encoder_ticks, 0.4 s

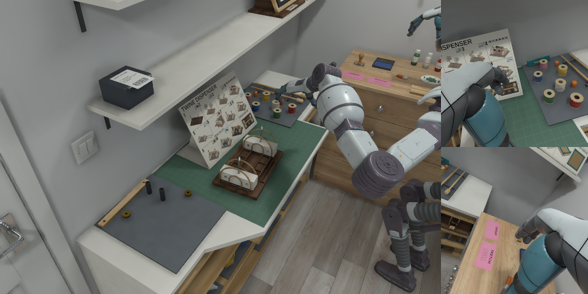R joints -1 90 89 137 101 -100 48, 433 -369 360, 0 0 -100, 100 0 0, 119, tips 21 -14 152, 30 130 154, 6 130 155. L joints 109 90 -56 128 78 -69 66, 625 399 220, 12 -32 -94, -95 -32 -1, 119, tips 22 32 142, 28 -148 143, 6 -131 144. Torso joints 290. Base. Camera -104 1552 1034, 57 -53 -63, -69 -72 -1
2039,3068,3059,3612,3202,908,2597,119,21,-14,152,30,130,154,6,130,155,3291,3078,1411,3501,2935,1266,2797,119,22,32,142,28,-148,143,6,-131,144,290,0,0,2048

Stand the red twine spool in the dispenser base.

2039,3068,3059,3612,3202,908,2598,119,21,-14,152,30,130,154,6,130,155,3290,3078,1411,3500,2935,1267,2796,84,21,14,152,22,-130,152,8,-56,99,290,0,0,2048
